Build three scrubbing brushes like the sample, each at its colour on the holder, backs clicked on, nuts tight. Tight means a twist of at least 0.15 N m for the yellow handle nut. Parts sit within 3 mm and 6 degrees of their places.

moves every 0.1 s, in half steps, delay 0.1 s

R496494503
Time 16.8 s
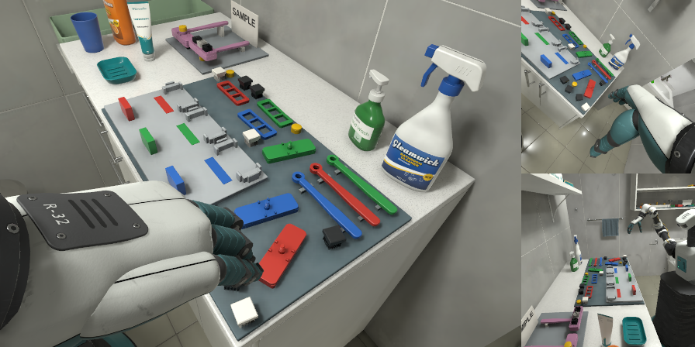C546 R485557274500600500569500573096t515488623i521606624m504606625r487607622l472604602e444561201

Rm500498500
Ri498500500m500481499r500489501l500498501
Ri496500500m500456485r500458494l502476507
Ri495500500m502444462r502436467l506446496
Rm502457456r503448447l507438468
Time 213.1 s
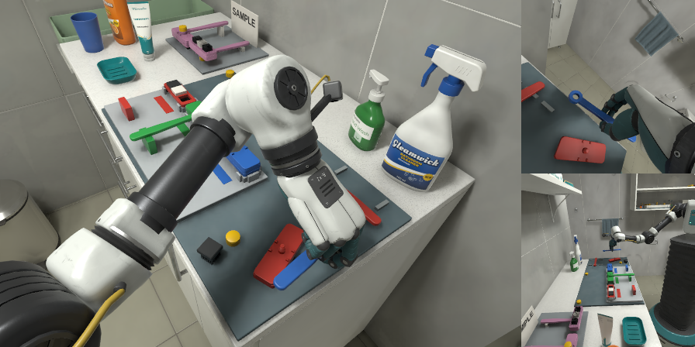C546 R528596310500600500571500429012t515533624i523560625m506560625r490543556l478542551e456567270

B515527494
Rt500520493m500490496 B519535493
B523543491
B526549490
B529554489
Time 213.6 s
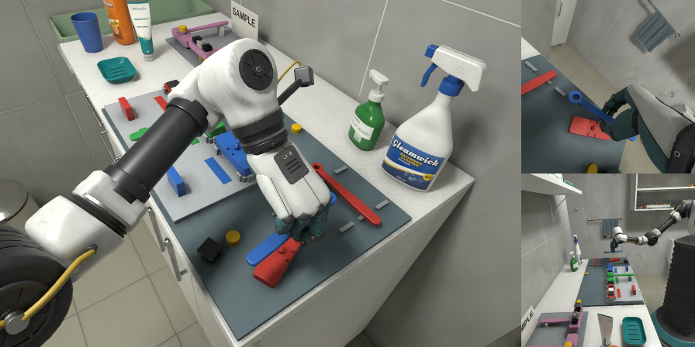C546 R517596320500600500569500428012t515533624i523559625m506560626r490543556l478542551e445567282

B530556488
B532559487
B531558488
B530556489
B529554489
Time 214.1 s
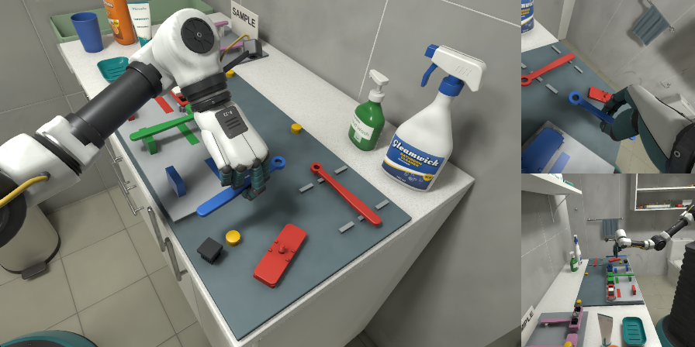C546 R498596341500600500566500425012t514533624i523559625m507560626r490543556l478542551e424567306

B527550489
B523543491
B519536492
B515528494
B511520496
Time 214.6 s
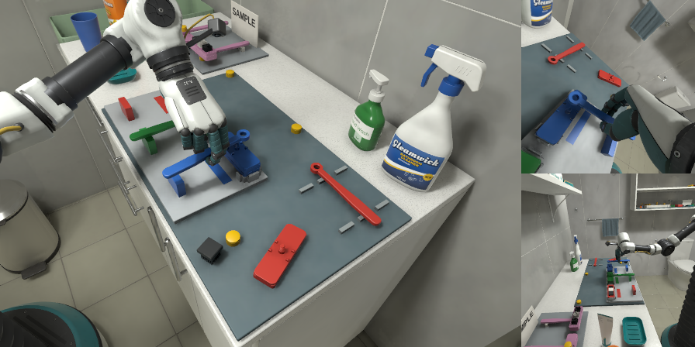C546 R483596358500600500563500422012t514533624i523559625m507560626r490543556l478542551e408567325

B506511498
hold
Rt502520493m499488495
hold
hold
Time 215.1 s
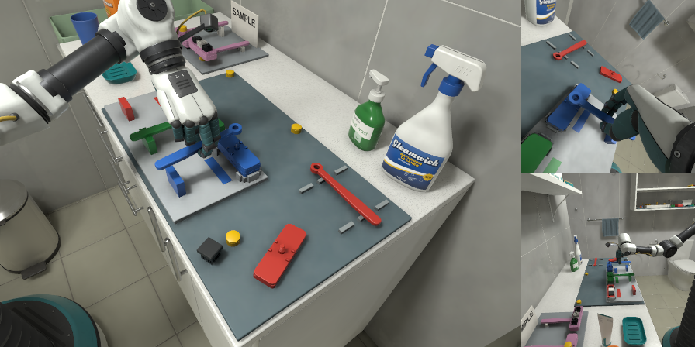C546 R480596361500600500562500422012t514533624i523559625m507560626r490543556l478542551e405567330

hold
R492502498
R493508492501502498500
R496506489
R498500495500502500500
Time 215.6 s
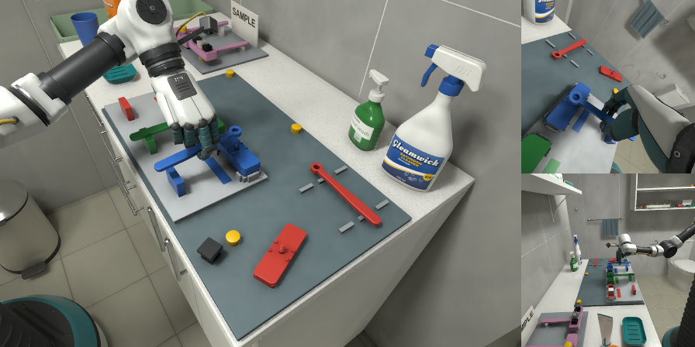C546 R479597361500600500562500421012t515533624i523559625m506560626r490543556l478542551e404568329

hold
hold
hold
R497500496
R498508495501502498500
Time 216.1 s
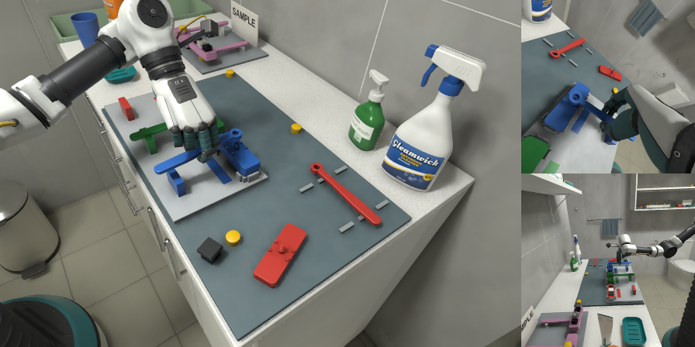C546 R479598360500600500561500421012t515533624i523559625m506560626r490543556l478542551e404568329

R498518495
R497526496
R498522499
R497514501
R496504500
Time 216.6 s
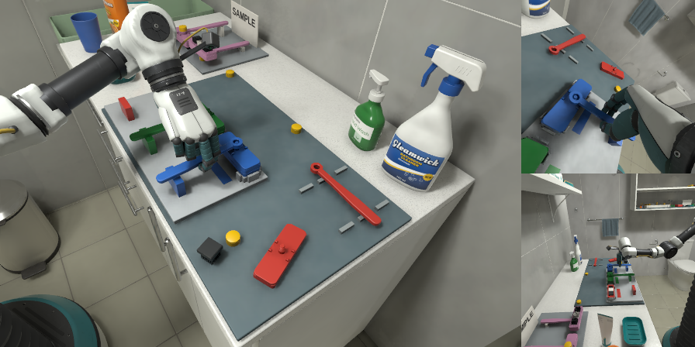C546 R480603360501600500560500420012t515533624i523559625m506560626r490543556l478542551e403569328

hold
hold
Rt502516495i499493498m499491496
Rt501505499i500498500m500497499
Rt500499500i500501500m500501500
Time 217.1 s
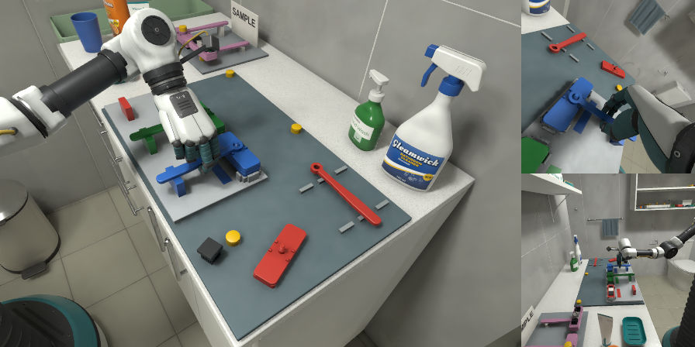C546 R479604360501600500560500420012t515533624i523560625m506560626r490543556l478542551e403570328

R498496499t499497500i500503500m500503500
Rt499495500i500505500m500505500
Rt500495500i500506500m500507500r500498504l500499501
Rt500497500i500504500m500505500r500499504l501498505
Rr500498507l500499504
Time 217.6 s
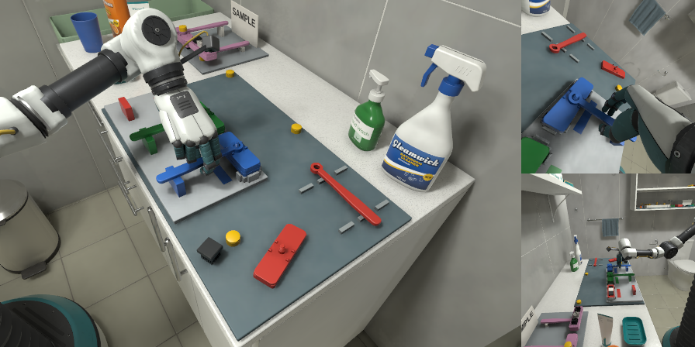C546 R480604360501600500560500420024t515527625i523566625m506566626r490542558l478541552e403569328

Rm500500499l500499503
Rr500500503l500500502
Rr500500502
Rr500500502l500500502
hold
Rr500500502l500500502
R496490498t500494500i500506500m500506500
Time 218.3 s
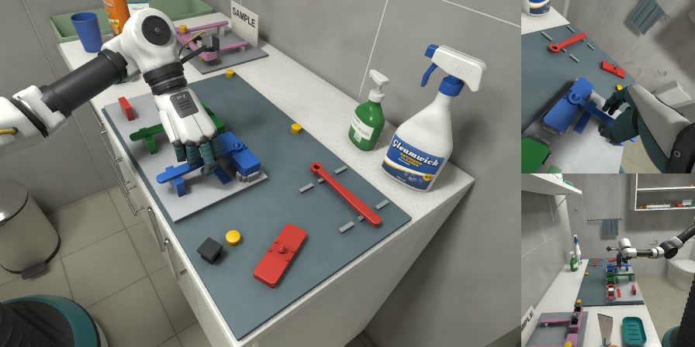C546 R480604360501600500560500420025t515526624i523567625m506567625r490541565l478540558e403569328

R496476498
R498466495500498500500
R500462487
R504470464500492500500l501499501
R508484433500486500500
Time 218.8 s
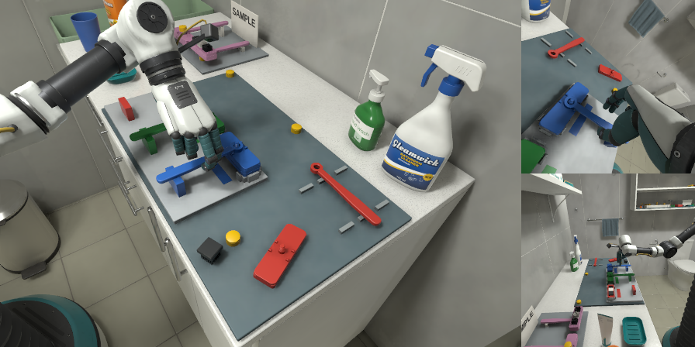C546 R480598358501600501561500421037t515521624i523572625m506573625r490541566l478540559e404569327

R515494401500478500500
R519496376500474500500
R521500370500472500500
R519510380500474500500
R513520406500478500500
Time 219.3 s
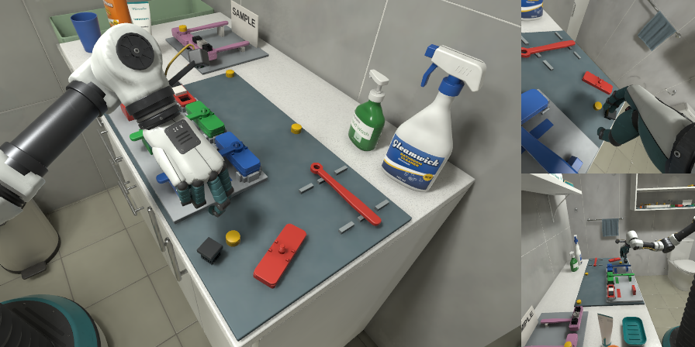C546 R485598330501600500577500436037t515520624i523573625m506573625r490541566l479539560e411573293

R506526434499484502500
R502522461499490502500
R501512485
hold
hold
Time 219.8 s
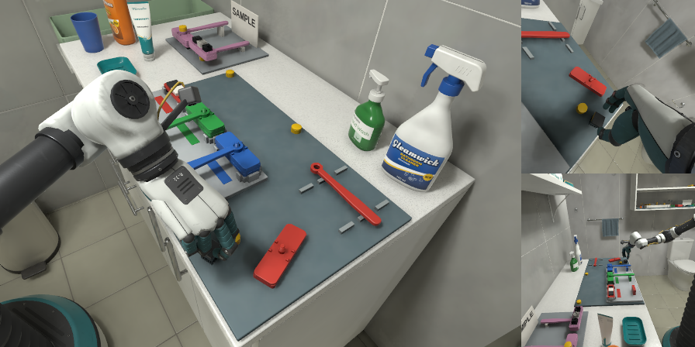C546 R486604317500600500583500444037t515520624i523573625m506573625r490541566l479539560e416561267

hold
hold
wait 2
R499498502
hold
hold
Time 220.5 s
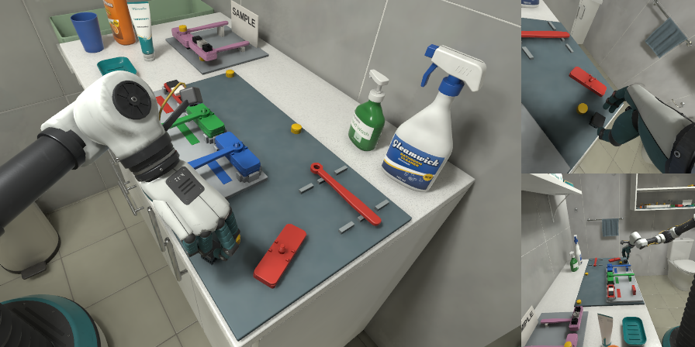C546 R487604317500600500583500444037t515520624i523573625m506573625r490541566l479539560e415561267

hold
R499502502
R498510504498498499500
R498520504
R498526504
R499524502
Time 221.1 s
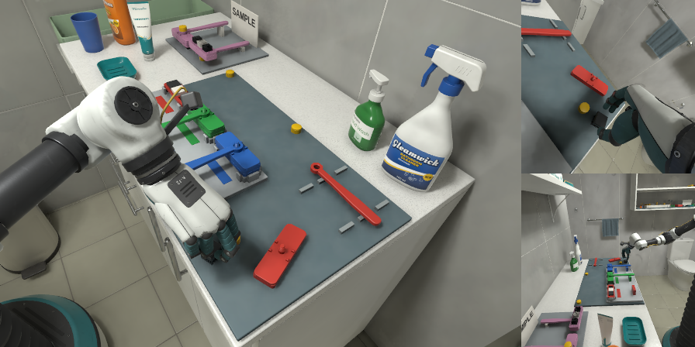C546 R487606318500600499583499445037t515520624i523573625m506573625r490541566l479539560e414564269

R497516501
hold
hold
hold
Rt500512500i500488500m500489500
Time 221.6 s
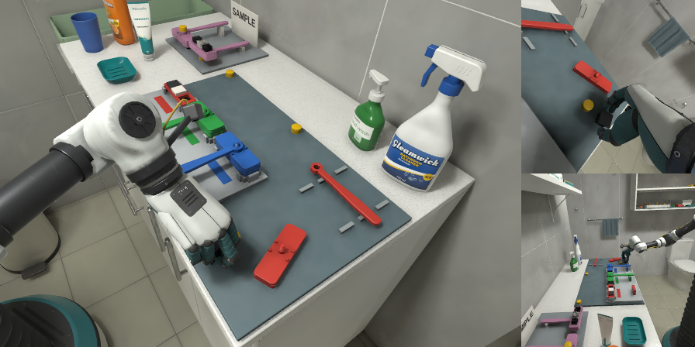C546 R487611318500600499583500445037t515520624i523573625m506573625r490541566l479539560e412567270

hold
Rt500503500i500498500m500498500
Rt501510497i499497498m500498498r500500499l500500499
Rt503523492i498491496m499492496r500500497l500500497
Rt504533486i498484494m499485493l501500497
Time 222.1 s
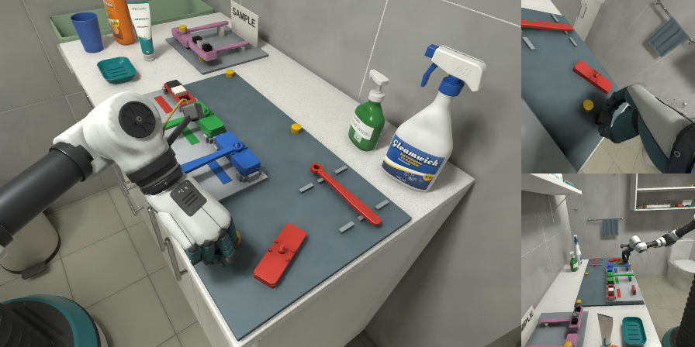C546 R487611318500600499583499445025t515527624i523567625m506568625r490541566l479539559e412567270

Rt504530488r500500497
Rt503530488i498482494m500484493r500500497l501501497
Rm500484494
Rr500500497
Rr500500497l500500498
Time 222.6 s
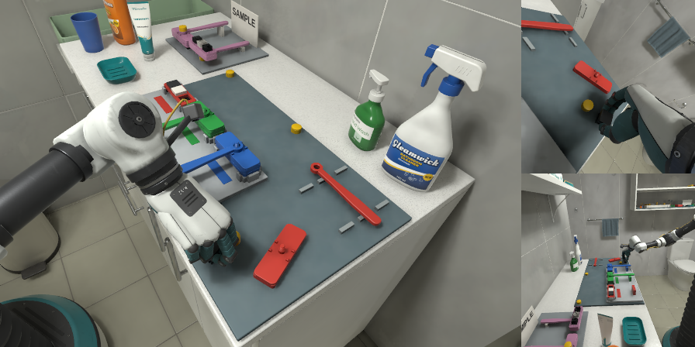C546 R487611318500600499583499445023t515529624i523566625m507567624r490540561l479540555e412567270

hold
Rr500501497l500500498
R498494504
R495482515501494498500
R490466535501488498500r499501499l500501499
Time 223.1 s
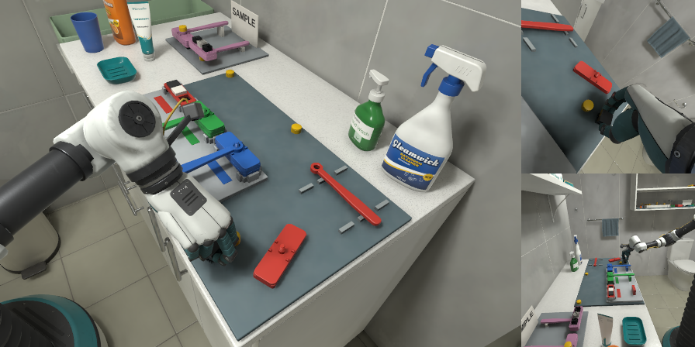C546 R487610318500600500583499445023t515529624i523566625m507567625r491541557l479540552e412567271

R480442568502478496500
R469422599502468496500
R463422620503460495500i498483495r500501499l500501499
R463440629503456495500
R462464635504454493500
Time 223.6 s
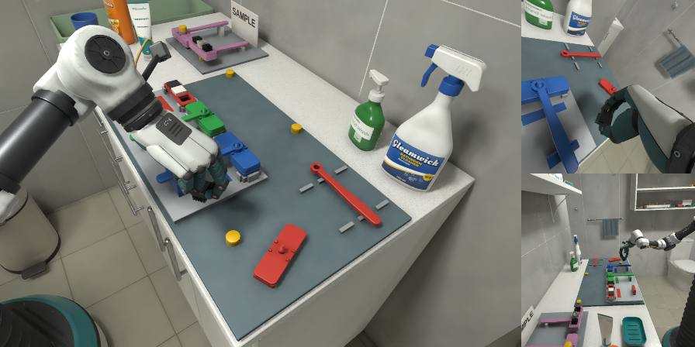C546 R481595341504600502595497468023t515529624i523566625m507567625r490542556l478541551e411572283

R462484633504456493500
R462496631505456494500
R462498631507454495500
R462498633507454495500
R461498630506456496500
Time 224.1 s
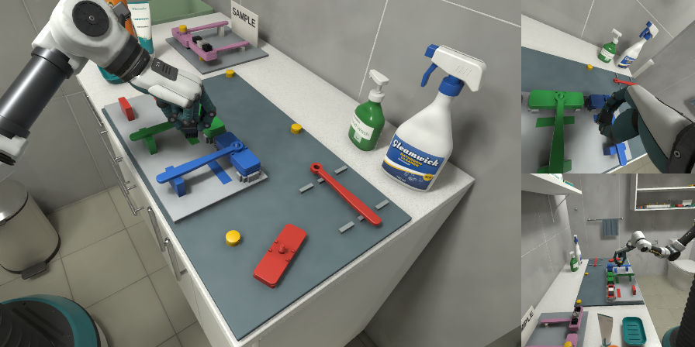C546 R472592376507599508599492508023t515529624i523566625m507567625r490543556l478542551e399580311

R462498633506454496500
R463498629508456497500
R465508621508458497500
R468520607508462497500
R475528579507472499500
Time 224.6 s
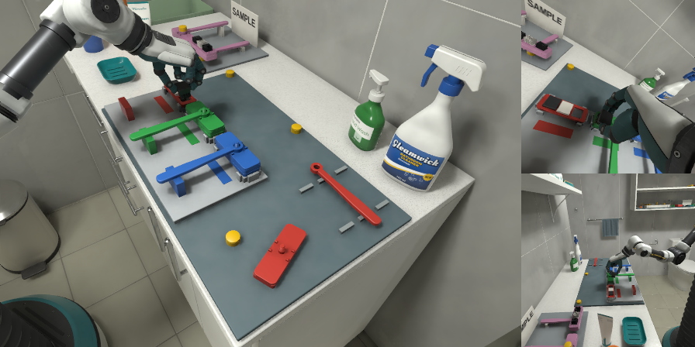C546 R463593410505599515589489545023t515529624i523566625m507567625r490543556l478542551e390576332

R483528548504484500500
R492518521503492499500
hold
hold
hold
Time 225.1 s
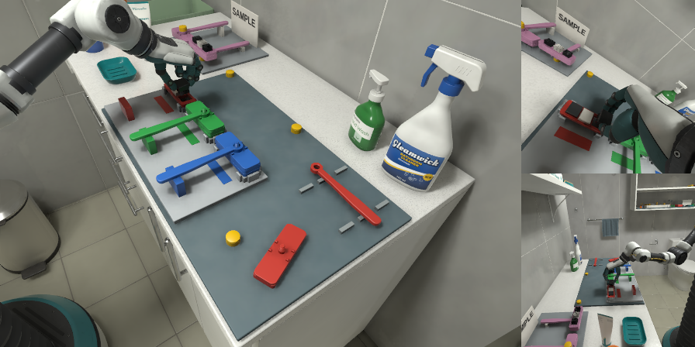C546 R461598419504598518583487555023t515529624i523566625m507567625r490543556l478542551e388574338

hold
hold
R498506499500504500500
R500512500
R499514502500504500500
R497510501
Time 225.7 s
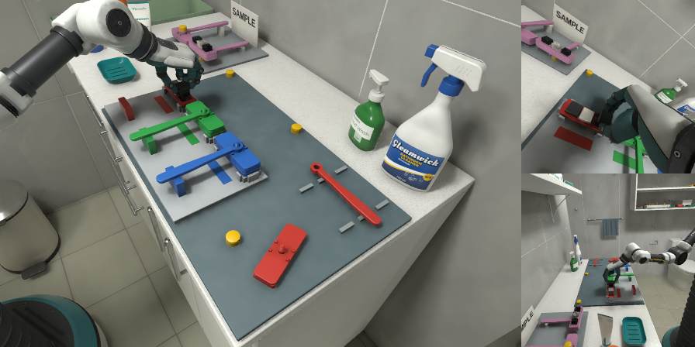C546 R461600419504598518584487553023t515529624i523566625m507567625r490543556l478542551e388574338

R496506498
R496502494
R498502495497500501500
R497504501493500501500
R499508506486500502500
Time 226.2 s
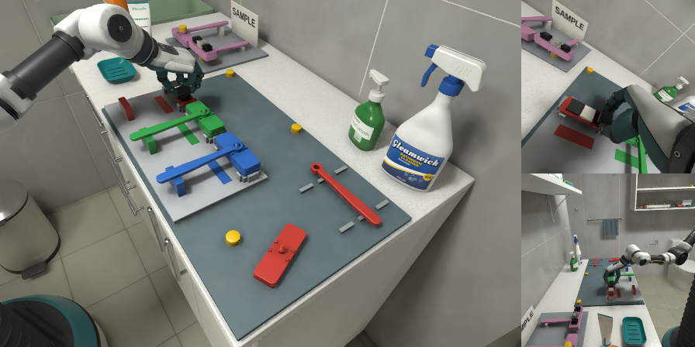C546 R461603419504598517584488552023t515529624i523566625m507567625r490543556l478542551e387574337

R497510510480500504500
R497508510480500504500
R498508508483500503500
R498504504488500501500
R498500499493500501500
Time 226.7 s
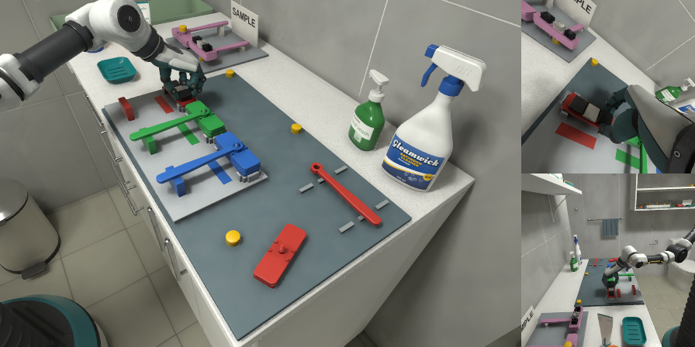C546 R461606421501600502585498553023t515529624i523566625m507567625r490543556l478542551e388567345

hold
R496498498
hold
hold
Rt501516495i499491497m499492497
Rt500501500i500499500m500499500
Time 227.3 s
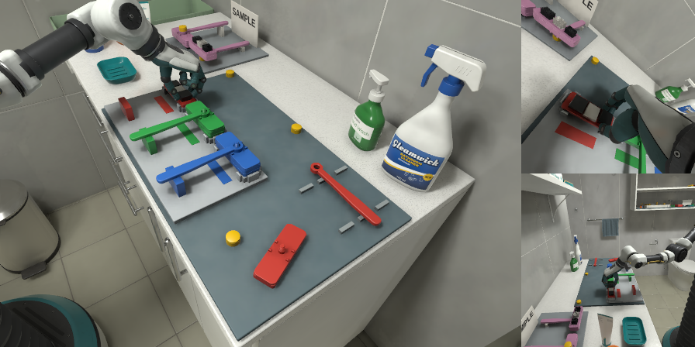C546 R461606420500600500585500553023t515529624i523566625m507567625r490543556l478542551e389566346

Rt500498500i500502500m500502500
Rt500497500i500505500m500504500
Rt500494500i500507500m500508501r500499502l500499501
Rt500494500m500508501r500497503l500498505
Rt500496500i500502500m500508501r500498506l500499504
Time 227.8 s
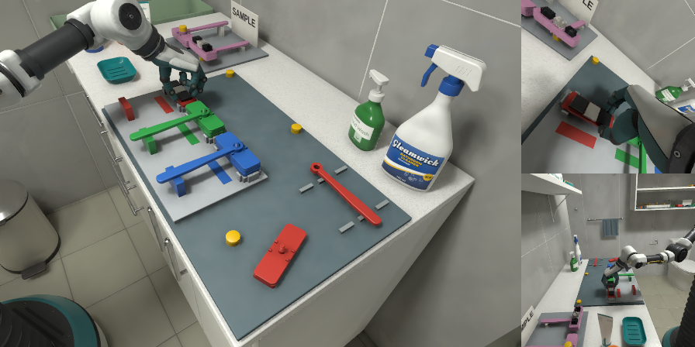C546 R461607420500600500585500553034t515523624i523572625m507572625r490542557l478541551e389566346

Rm499500500r500499504l501498504
Rm500497500r500500503l501499504
Rr500500502l501499504
Rr500500502l500501503
Rt501501500r500500502l500500502
